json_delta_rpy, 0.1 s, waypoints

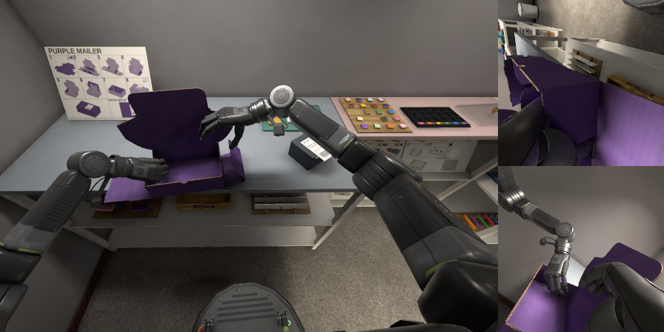R 537 51 940, -1 51 -86, -2 86 51, 79, tips 15 -1 124, 21 94 125, 4 93 125, -13 94 122, -28 95 107. L 544 284 799, 70 5 -71, 20 94 27, 0, tips 17 -43 123, 16 -56 126, 4 -50 123, -12 -51 120, -27 -50 109. Base. Head -5 47. Camera 105 -6 1340, 63 -6 -77, -8 -100 1

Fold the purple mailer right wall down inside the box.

{"right": {"position": {"x": 3.2, "y": -51.2, "z": -19.3}, "rotation": {"roll": 3.5, "pitch": 0.3, "yaw": -1.0}, "grip": 0.92, "thumb": {"thumb_x": 0.0, "thumb_y": -5.9, "thumb_z": 0.0}, "index": {"index_x": 0.0, "index_y": 6.0, "index_z": 0.0}, "middle": {"middle_x": 0.0, "middle_y": 6.0, "middle_z": 0.0}, "ring": {"ring_x": 0.0, "ring_y": 6.0, "ring_z": 0.0}, "little": {"little_x": -0.2, "little_y": 4.3, "little_z": -2.5}}, "left": {"position": {"x": -1.9, "y": 0.4, "z": -12.0}, "rotation": {"roll": 0.2, "pitch": 0.0, "yaw": -0.5}, "thumb": {"thumb_x": 1.7, "thumb_y": -25.4, "thumb_z": -13.0}, "index": {"index_x": 3.5, "index_y": 18.1, "index_z": -7.1}, "middle": {"middle_x": 1.0, "middle_y": 3.2, "middle_z": -1.3}, "ring": {"ring_x": -0.1, "ring_y": -0.6, "ring_z": 0.0}, "little": {"little_x": -0.1, "little_y": -1.6, "little_z": -0.5}}, "base": {"forward": 0.0, "left": -0.1, "turn_left": 0.0}}
